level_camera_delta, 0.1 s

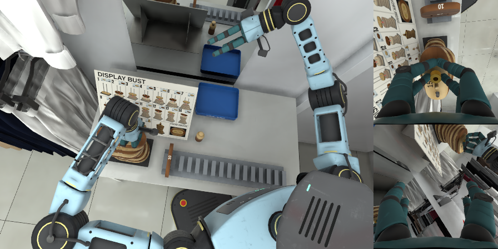R 155 531 467, -77 64 -4, -42 -56 -71, 112, tips 19 -66 131, 19 66 131, -19 66 131, -19 -66 131. L -119 732 211, 0 100 0, -23 0 -97, 0, tips 18 7 127, 19 -5 125, -19 -17 130, -19 17 131. Base. Camera 1006, 9 94 34, 100 -9 0

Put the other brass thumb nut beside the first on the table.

R500500500t500500500i500500500m500500500r500500500 L500499510500431500500t500494497i500509495m500524488r500475488 B500500500
